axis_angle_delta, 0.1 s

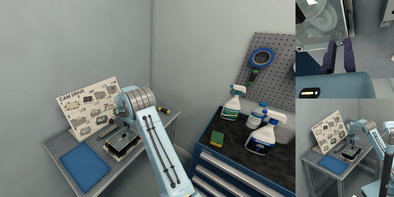R 674 46 72, 0 0 -100, 86 52 0, 17. Base. Camera 23 152 682, 79 -31 -53, -37 -93 0

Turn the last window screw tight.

position: -0.2 0.2 -0.1; rotation: 0.00 0.00 1.00 28.9; gripper: 1.7
base: 0.0 0.0 0.0
